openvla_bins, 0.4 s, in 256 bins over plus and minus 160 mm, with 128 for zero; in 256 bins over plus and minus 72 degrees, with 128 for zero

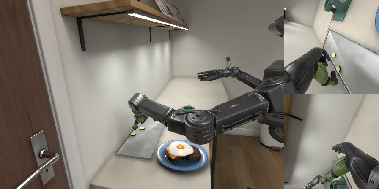R 456 -156 1297, -81 7 -58, -57 9 81, 96, tips 15 -12 123, 21 106 124, 4 106 125, -13 107 122, -28 104 102. L -18 169 957, -33 80 50, -52 28 -80, 24, tips 16 -20 106, 16 -74 107, 6 -44 74, -10 -40 67, -21 -39 60. Base. Camera 518, -7 -95 -30

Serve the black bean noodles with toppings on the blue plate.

128 128 128 128 128 128 255 128 128 128 128 128 128 128 128 128 128 128 128 128 128 128 103 148 162 129 106 123 64 128 128 128 128 128 128 128 128 128 128 128 127 128 128 128 128 128 128
